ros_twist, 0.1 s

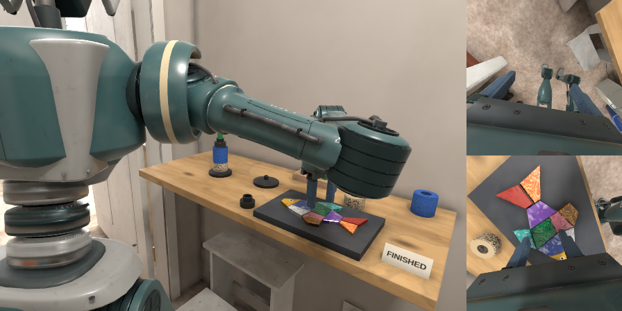R 206 -525 54, 0 0 -100, -57 82 0, 57. L 340 220 172, 0 0 -100, 4 -100 0, 110. Base. Camera -443 -354 357, 96 8 -28, 9 -100 1

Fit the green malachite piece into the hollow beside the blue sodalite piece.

right_twist: {linear: {x: -0.002, y: 0.003, z: 0.182}, angular: {x: 0.00, y: 0.00, z: 0.00}}
right_gripper: {position: 0.071}
left_twist: {linear: {x: 0.000, y: 0.000, z: 0.000}, angular: {x: 0.00, y: 0.00, z: 0.00}}
left_gripper: {position: 0.110}
cmd_vel: {linear: {x: 0.000, y: 0.000}, angular: {z: 0.00}}
